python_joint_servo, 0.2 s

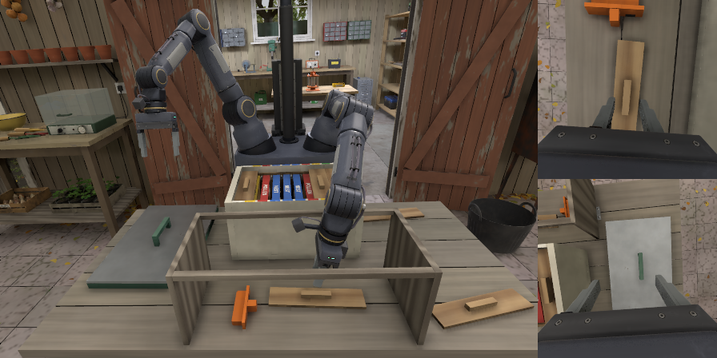R joints 39 4 14 105 -16 49 -20, 407 -411 342, 26 0 -97, 0 -100 0, 92. L joints -5 85 2 32 -8 64 -83, 673 52 86, -1 -24 -97, -100 4 0, 40. Torso joints 557. Base. Camera 1251 -23 639, -90 -6 -43, -4 100 -5
right.servo_j([0.684, 0.076, 0.250, 1.841, -0.276, 0.856, -0.345])
right.gripper.move(0.092)
left.servo_j([-0.090, 1.484, 0.028, 0.556, -0.147, 1.121, -1.454])
left.gripper.move(0.040)
torso.move(0.557)
base.move(0.000, 0.000, 0.000)

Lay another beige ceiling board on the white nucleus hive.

left.servo_j([-0.074, 1.559, 0.029, 0.487, -0.150, 1.114, -1.469])
left.gripper.move(0.028)
